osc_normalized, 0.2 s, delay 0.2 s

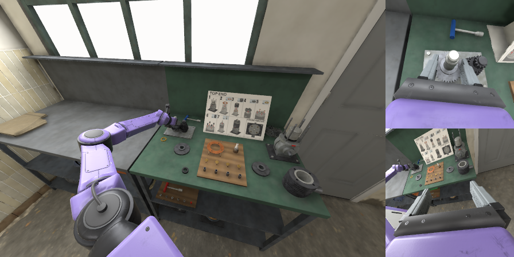R 314 -278 397, 66 56 -50, 53 -82 -21, 94. L 587 671 81, 72 28 -64, 36 -93 0, 53. Head 43 38. Camera 113 59 611, 58 54 -61, 68 -73 0

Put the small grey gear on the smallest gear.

[0.000, 0.000, 0.000, 0.000, 0.000, 0.000, -1.00, -0.049, -0.016, 0.032, 0.000, 0.000, 0.000, -0.09, 0.000, 0.000]
